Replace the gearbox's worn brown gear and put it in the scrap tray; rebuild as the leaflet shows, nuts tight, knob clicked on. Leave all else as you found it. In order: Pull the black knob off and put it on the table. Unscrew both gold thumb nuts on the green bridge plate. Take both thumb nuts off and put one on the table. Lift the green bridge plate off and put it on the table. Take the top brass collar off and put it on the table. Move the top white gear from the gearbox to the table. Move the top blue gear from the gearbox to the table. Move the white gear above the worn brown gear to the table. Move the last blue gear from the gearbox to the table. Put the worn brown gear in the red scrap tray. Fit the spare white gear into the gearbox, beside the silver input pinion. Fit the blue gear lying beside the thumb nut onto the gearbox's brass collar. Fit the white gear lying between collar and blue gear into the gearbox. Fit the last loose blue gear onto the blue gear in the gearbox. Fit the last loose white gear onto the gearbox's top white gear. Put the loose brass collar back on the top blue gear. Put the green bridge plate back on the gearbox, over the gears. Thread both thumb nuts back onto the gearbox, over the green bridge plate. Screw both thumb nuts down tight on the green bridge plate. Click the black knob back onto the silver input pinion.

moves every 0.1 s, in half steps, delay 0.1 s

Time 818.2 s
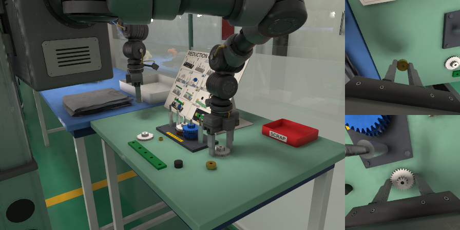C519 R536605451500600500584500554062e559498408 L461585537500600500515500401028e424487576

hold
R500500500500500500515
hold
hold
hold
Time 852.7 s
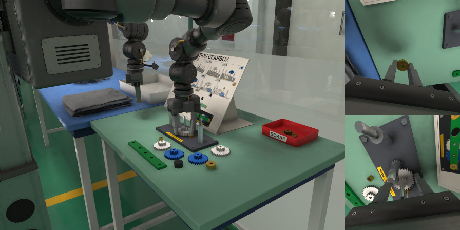C519 R509601486500600500590500544062e540499445 L461585537500600500515500401028e424487576

hold
hold
R500502500500500500515
hold
hold
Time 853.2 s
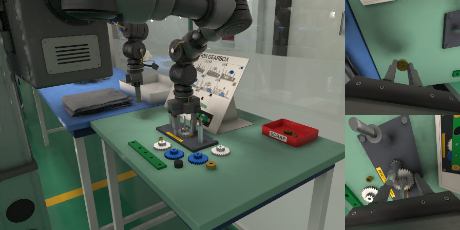C519 R509602485500600500590500544063e540499445 L461585537500600500515500401028e424487576

hold
hold
hold
R501466498
R500430500
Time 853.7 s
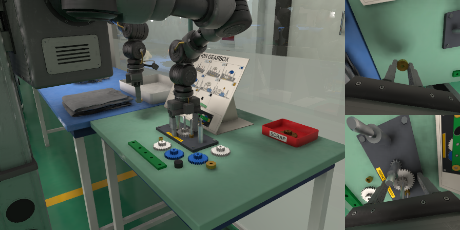C519 R509602486500600500590500544077e540499445 L461585537500600500515500401028e424487576

R500406500
R499402493
R503422468
R511448440498498499500
